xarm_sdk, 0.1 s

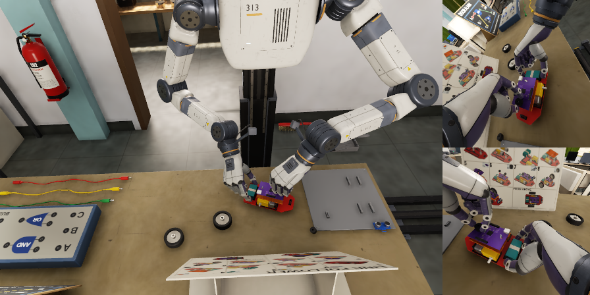R 380 -60 25, 17 51 -84, 96 -27 3, 33, tips 21 14 124, 16 81 125, 6 44 73, -10 40 65, -22 40 58. L 413 31 69, 0 3 -100, -39 92 3, 0, tips 3 -37 124, 26 -58 126, 6 -45 70, -10 -41 62, -22 -40 56. Base. Camera 932 -108 771, -72 -5 -70, -1 100 -7
right.set_servo_cartesian([380.4, -60.2, 24.6, 178.1, -32.4, 75.2])
right.set_gripper_position(293)
right.move_thumb(20.7, 14.5, 123.9)
right.move_index(15.8, 81.4, 124.9)
right.move_middle(6.1, 43.7, 73.2)
right.move_ring(-9.6, 40.0, 65.2)
right.move_little(-21.6, 39.7, 58.5)
left.set_servo_cartesian([412.6, 31.5, 69.2, 178.4, 0.4, -157.3])
left.set_gripper_position(0)
left.move_thumb(2.8, -36.7, 124.2)
left.move_index(26.4, -57.7, 125.7)
left.move_middle(6.4, -44.7, 70.1)
left.move_ring(-9.8, -41.3, 62.2)
left.move_little(-21.5, -40.5, 56.1)
base.move(0.0, 0.0, 0.0)

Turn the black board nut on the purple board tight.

right.set_servo_cartesian([378.5, -60.7, 14.7, 179.3, -31.7, 74.8])
right.set_gripper_position(281)
right.move_thumb(15.1, 15.4, 123.9)
right.move_index(15.4, 79.0, 125.0)
right.move_middle(6.1, 43.7, 72.5)
right.move_ring(-9.6, 40.0, 65.3)
right.move_little(-21.5, 39.7, 58.5)
left.set_servo_cartesian([413.8, 31.1, 68.5, 178.3, 0.3, -157.4])
left.set_gripper_position(36)
left.move_thumb(3.9, -32.7, 124.2)
left.move_index(25.5, -62.8, 125.7)
left.move_middle(6.4, -44.7, 70.2)
left.move_ring(-9.9, -41.2, 61.5)
left.move_little(-21.3, -40.5, 56.1)
base.move(0.0, 0.1, 0.0)
